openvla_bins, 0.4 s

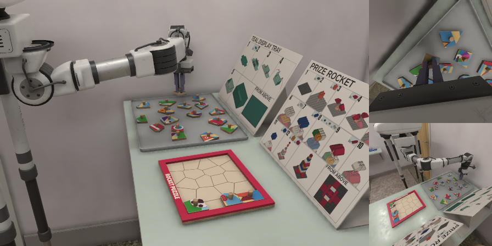R -19 -146 1464, 3 91 41, 95 10 -29, 11. Base. Camera 526, -2 -91 -41

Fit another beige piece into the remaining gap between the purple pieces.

138 155 55 130 179 150 0 128 128 128
